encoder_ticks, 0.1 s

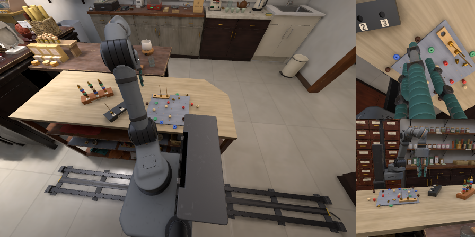R joints 67 1 21 77 -30 99 -98, 262 -488 179, 1 0 -100, 0 -100 0, 40. Torso joints 677. Camera -53 96 661, 6 -59 -81, -100 -10 0
2813,2055,2283,2923,1707,3172,929,40,677

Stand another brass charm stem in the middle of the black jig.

2860,2071,2315,2894,1707,3166,870,40,677
